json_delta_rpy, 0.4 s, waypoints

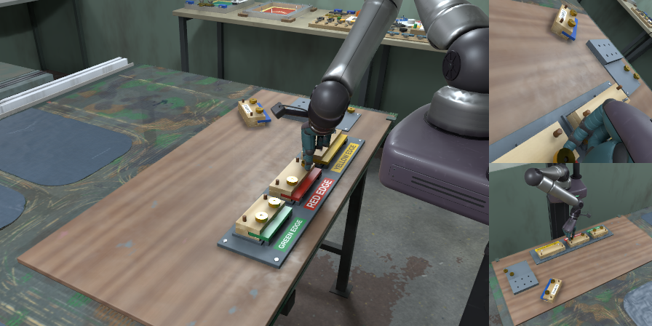R 392 -34 59, 1 1 -100, 62 -78 0, 10, tips 15 28 125, 16 61 125, 7 45 63, -11 43 56, -22 42 51. Base. Camera -96 808 602, 55 -67 -50, -77 -64 1

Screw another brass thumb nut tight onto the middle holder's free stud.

{"arm": {"position": {"x": 0.4, "y": 2.5, "z": 0.1}, "rotation": {"roll": -0.6, "pitch": 0.4, "yaw": -57.2}, "grip": 0.00, "thumb": {"thumb_x": 4.4, "thumb_y": 21.1, "thumb_z": -6.2}, "index": {"index_x": 2.6, "index_y": -17.8, "index_z": -6.5}, "middle": {"middle_x": -0.1, "middle_y": -0.5, "middle_z": 0.3}, "ring": {"ring_x": 0.3, "ring_y": -0.1, "ring_z": 0.0}, "little": {"little_x": 0.8, "little_y": -1.1, "little_z": 1.1}}, "base": {"forward": 0.1, "left": -0.2, "turn_left": 0.0}}
